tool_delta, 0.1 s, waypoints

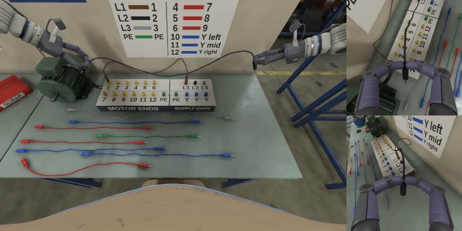R 312 342 475, -81 51 29, 47 25 85, 0, tips 0 -10 130, 0 7 131. L -321 343 456, 55 80 25, 38 2 -92, 2, tips 0 11 130, 0 -8 130. Base. Head 0 57. Camera 566, 0 84 54, 100 0 0

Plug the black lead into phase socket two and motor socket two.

R518520520494505506499t500513491i500477483 L512470510505504493498t500487490i500520485 B500499500
